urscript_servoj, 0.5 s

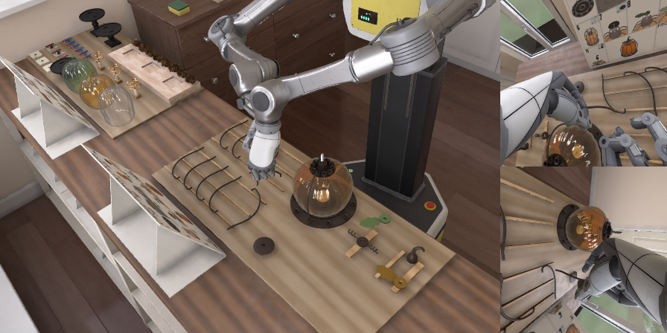R joints 37 47 -49 120 51 -54 -60, 628 -106 949, 72 7 -69, -31 92 -23, 7, tips 17 34 122, 19 67 124, 7 47 78, -11 45 68. L joints 95 25 -103 87 82 -63 101, 671 -38 959, -34 -10 -93, -90 -26 35, 0, tips 18 -43 121, 20 -58 123, 7 -47 70, -12 -42 64. Torso joints 786. Base. Camera 1386 620 1903, -51 -51 -69, -63 77 -10
servoj([0.6429, 0.8164, -0.8501, 2.0923, 0.8920, -0.9415, -1.0522]) # right
rq_move(237) # right
set_thumb([0.017, 0.034, 0.122]) # right
set_index([0.019, 0.067, 0.124]) # right
set_middle([0.007, 0.047, 0.078]) # right
set_ring([-0.011, 0.045, 0.068]) # right
servoj([1.6625, 0.4292, -1.8049, 1.5141, 1.4232, -1.0950, 1.7685]) # left
rq_move(255) # left
set_thumb([0.018, -0.043, 0.121]) # left
set_index([0.020, -0.058, 0.123]) # left
set_middle([0.007, -0.047, 0.070]) # left
set_ring([-0.012, -0.042, 0.064]) # left
set_torso([0.786])
set_base([0.000, 0.000, 0.0000])

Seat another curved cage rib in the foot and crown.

servoj([0.8073, 0.7833, -0.8138, 1.7481, 1.3050, -1.1662, -0.8747]) # right
rq_move(236) # right
set_thumb([0.017, 0.033, 0.122]) # right
set_middle([0.006, 0.047, 0.080]) # right
set_ring([-0.011, 0.043, 0.071]) # right
servoj([1.7150, 0.2960, -1.8679, 1.3735, 1.5575, -1.4051, 2.1441]) # left
rq_move(254) # left
set_thumb([0.019, -0.051, 0.118]) # left
set_index([0.021, -0.049, 0.118]) # left
set_torso([0.785])
set_base([0.000, 0.000, -0.0003])
